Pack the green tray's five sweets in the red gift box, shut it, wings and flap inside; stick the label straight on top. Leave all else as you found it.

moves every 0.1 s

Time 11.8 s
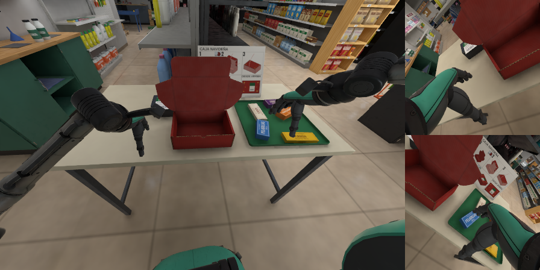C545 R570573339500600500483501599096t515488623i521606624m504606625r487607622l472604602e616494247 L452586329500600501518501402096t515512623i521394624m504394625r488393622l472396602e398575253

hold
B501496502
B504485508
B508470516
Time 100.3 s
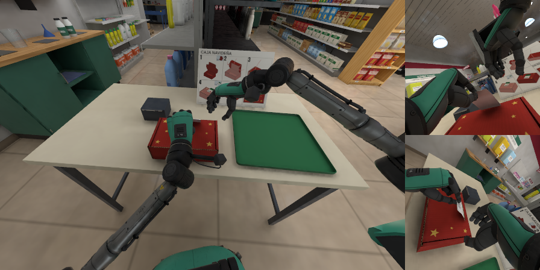C545 R516575349486598510419483556040t515520624i521575625m504574625r488575622l472577609e607554283 L489577345504550587515585450000t515459624i517449625m506455563r490457556l478458551e433604235

L500518490
L500517489
L499517489
L499517489
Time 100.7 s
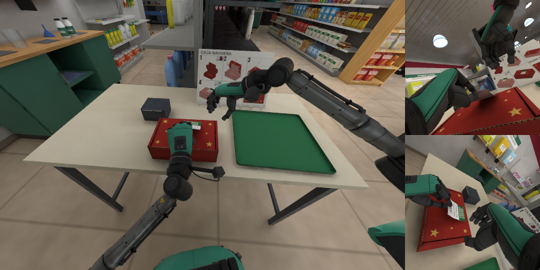C545 R516575350486598510419483556040t515520624i521575625m504574625r488575622l472577609e607554283 L489583341504550587515586450000t515459624i517449625m506455563r490457556l478458551e432605230

L499518490
L499518490t504488495i502512495
L500514492
hold
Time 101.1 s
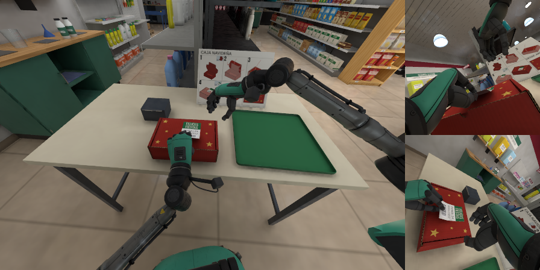C545 R516575350486598510419483556040t515520624i521575625m504574625r488575622l472577609e607554283 L489591337504550587515586450000t515459624i517449625m506455563r490457556l478458551e430605225

L501501499t504489496i502511496
hold
hold
R488507505496498495500
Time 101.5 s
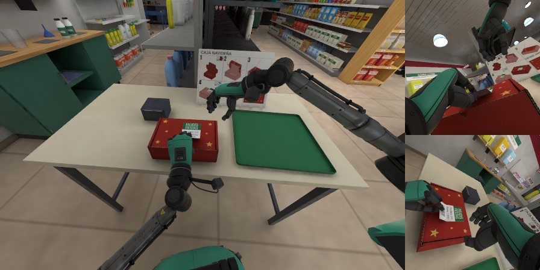C545 R516575350487599509418484556040t515520624i521574625m504574625r488575622l472577609e607554283 L489591337504550587514586450000t515459624i517449625m506455563r490457556l478458551e430605224

R476513509493496489500
R469516510492494486500 Lt503490496i501509496
R470516510492494485500 Lt503491497i501508497
R471515509492494486500 Lt502495499i500504499
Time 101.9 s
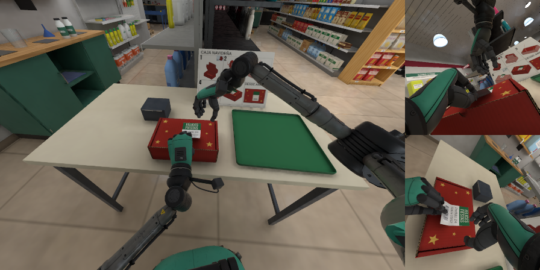C545 R504582354507600496413508549040t515520624i521575625m504574625r488575622l472577609e590556296 L489591337504550587515586450000t516459624i517449625m506455563r490457556l478458551e430605224

R472516509493495487500 Lm500501501r500501501l501500501
R477517507494496489500
R484518505496497492500 Lt502495498i501505498m500501502l501501502
R492518503
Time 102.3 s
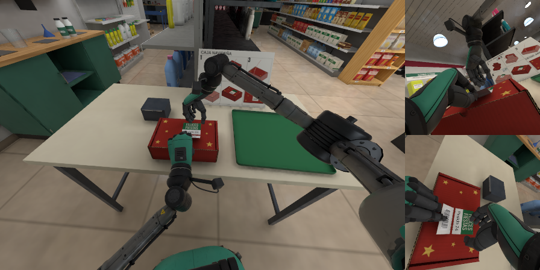C545 R496590356522597489413524542040t515520624i521575625m504574625r488575622l472577609e574554303 L489591337504550587515586450000t516460624i517449626m506456564r490458557l479459552e430605224

R498517501
R500513499
R500509499
R501506499
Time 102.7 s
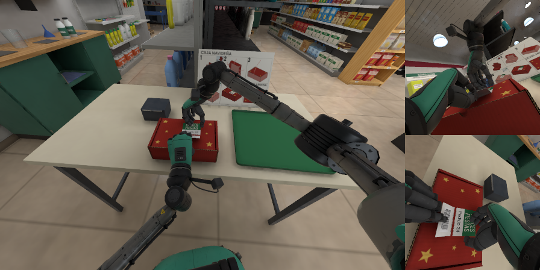C545 R496594357521597490413523543038t515520624i521573625m504573625r488575622l472577609e573556303 L489591337504550587514586450000t516460624i517449625m506456565r490458557l479459553e430605225

Lt502493498r500500501
Rm500502501 Lt502492497i501507497m500500499r499500500
Lt502493498i501505498l500499499
Ri501503501 Lt501496499i500503499r500500499l500500499
